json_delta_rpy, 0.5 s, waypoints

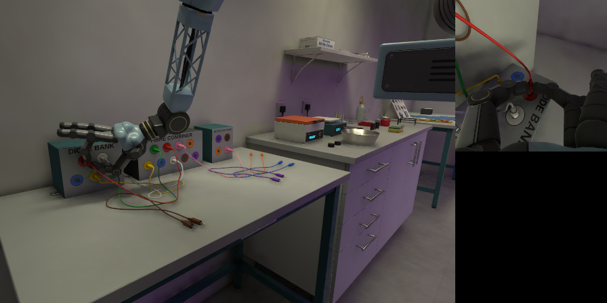R 861 380 106, 46 76 -45, 5 49 87, 4, tips 0 -16 159, 30 116 164, 0 12 161, -30 114 166. Camera 68 702 330, 62 -74 -24, -76 -65 2

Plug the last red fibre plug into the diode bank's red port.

{"arm": {"position": {"x": 5.4, "y": -0.9, "z": 0.5}, "rotation": {"roll": 0.0, "pitch": 0.0, "yaw": -0.1}, "grip": 0.00, "thumb": {"thumb_x": 0.0, "thumb_y": 22.7, "thumb_z": -15.4}, "index": {"index_x": 0.0, "index_y": -15.1, "index_z": 9.9}, "middle": {"middle_x": 0.0, "middle_y": -35.0, "middle_z": -27.9}, "ring": {"ring_x": 0.0, "ring_y": -14.7, "ring_z": 9.1}}}
